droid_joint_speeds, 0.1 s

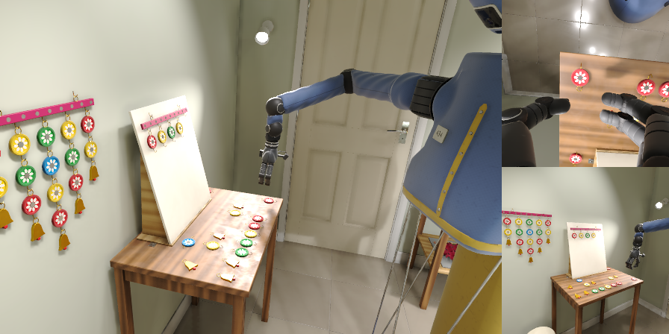R joints 95 85 -111 112 -71 -8 42, 557 -632 109, 7 0 -100, 28 96 1, 47, tips 0 -35 159, 15 34 160, -15 34 160. Torso joints 767. Base. Camera 771 805 720, -9 -93 -35, -100 7 6

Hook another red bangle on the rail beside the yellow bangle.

[-0.25, -0.05, -0.07, -0.15, 0.20, 0.05, -0.07, 0.69, 0.000, 0.000, 0.000, 0.000, 0.000, 0.000, 0.000, 0.000, 0.000, 0.002, 0.000, 0.000, 0.00]
